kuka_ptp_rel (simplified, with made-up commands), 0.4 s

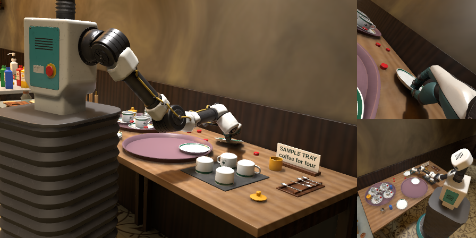R joints 34 20 60 59 -37 -47, 678 -340 842, 48 14 -87, 83 24 50, 0, tips 16 42 123, 24 51 125, 9 53 125, -10 41 57, -22 41 52. Torso joints 368. Base. Camera -963 -1019 1320, 84 49 -22, 51 -86 5

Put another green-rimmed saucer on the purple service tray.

PTP_REL {A1 3.81, A2 -0.64, A3 4.30, A4 -8.27, A5 -5.29, A6 9.22}
SET_thumb({thumb_x -0.1, thumb_y 0.9, thumb_z -0.1})
SET_middle({middle_x 0.5, middle_y -1.0, middle_z -1.3})
SET_ring({ring_x -0.1, ring_y 1.0, ring_z -1.0})
SET_little({little_x -0.4, little_y 0.9, little_z -0.7})
